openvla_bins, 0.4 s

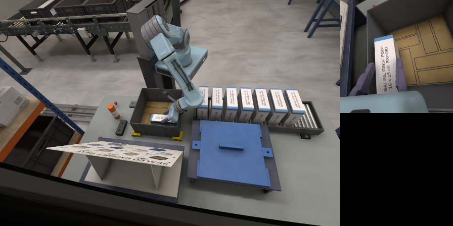R -23 4 846, -70 37 61, 18 -73 66, 48. Base. Camera 813, -12 -58 -80

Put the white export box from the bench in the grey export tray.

128 128 127 129 128 128 222 128 128 128
